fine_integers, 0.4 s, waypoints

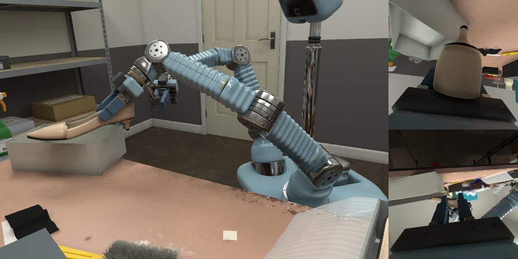R 542 -73 128, 37 84 -40, -92 40 0, 24. L 716 158 170, 78 15 -61, -19 98 0, 57. Camera 633 965 370, -20 -93 -32, -97 22 -5
54189,-7333,12764,-11296,17165,7378,2368,71648,15759,16970,-2096,22185,1085,5666

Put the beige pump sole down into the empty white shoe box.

54184,-7331,12771,-11319,17169,7375,2368,76433,8988,17232,645,21538,-289,4687
